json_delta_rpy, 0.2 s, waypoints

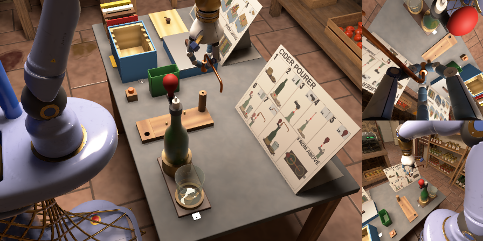R 511 21 377, -1 -3 -100, -32 95 -3, 11, tips 0 -12 145, 12 7 146, -12 7 146. Base. Camera 167 -788 1107, 21 63 -75, 95 -32 0

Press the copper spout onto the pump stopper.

{"arm": {"position": {"x": -67.4, "y": -59.0, "z": 36.7}, "rotation": {"roll": 1.9, "pitch": -0.6, "yaw": -1.2}, "grip": 0.15, "thumb": {"thumb_x": 0.0, "thumb_y": 23.9, "thumb_z": -16.0}, "index": {"index_x": -32.5, "index_y": -18.5, "index_z": -25.8}, "middle": {"middle_x": 32.7, "middle_y": -16.2, "middle_z": -25.0}}, "base": {"forward": 0.1, "left": 0.0, "turn_left": 0.0}}
